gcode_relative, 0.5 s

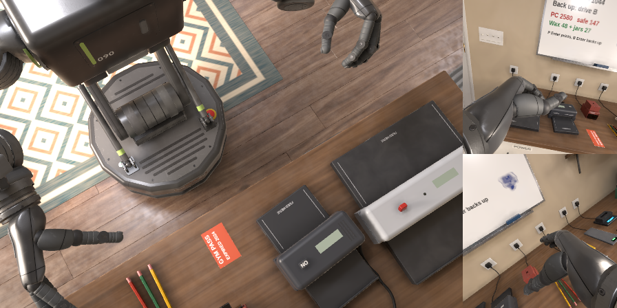R 511 -202 337, 68 59 -44, 68 -73 6, 96, tips 15 -12 123, 21 106 124, 4 106 125, -13 107 122, -28 104 102. L 386 316 273, 53 -64 -55, -85 -41 -34, 10, tips 71 -37 112, 21 -62 126, 4 -62 125, -13 -67 122, -28 -70 109. Camera 588 -43 933, -22 14 -96, 52 85 1

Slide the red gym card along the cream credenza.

T2 G91 G1 X72.7 Y-74.2 Z-55.6 A9.7 B-1.1 C-1.9 S6.0
T2 M100 (thumb) 10.6 -3.6 -8.6
